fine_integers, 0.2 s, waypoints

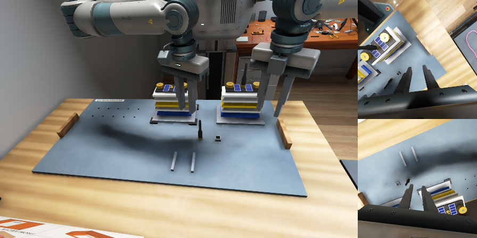R 583 -92 994, 0 0 -100, -49 -87 0, 29. L 609 141 1014, 1 0 -100, 52 86 1, 37. Base. Camera 1049 -15 1344, -75 -17 -64, -15 98 -9
58310,-9167,99397,30373,-7937,-39,2887,60931,14128,101427,8437,30219,77,3707,0,0,0

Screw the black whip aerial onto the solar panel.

59349,-6277,98552,30413,-7946,14,2887,60929,14112,101421,8438,30214,86,3707,-2,3,-3
